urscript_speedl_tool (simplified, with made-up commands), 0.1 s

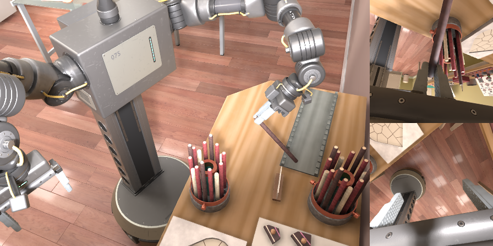R -358 565 323, 0 100 0, -70 0 -71, 110. L 161 730 684, -64 76 -10, -1 -14 -99, 13. Base. Camera 1813, -7 73 68, 100 10 0

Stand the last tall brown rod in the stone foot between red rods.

right: speedl(in_tool([0.000, 0.000, 0.000, 0.00, 0.00, 0.00]), a=5)
right: rq_move(0)
left: speedl(in_tool([-0.121, 0.145, 0.011, -0.16, -0.65, -0.30]), a=5)
left: rq_move(255)
set_base([0.000, 0.000, 0.00])
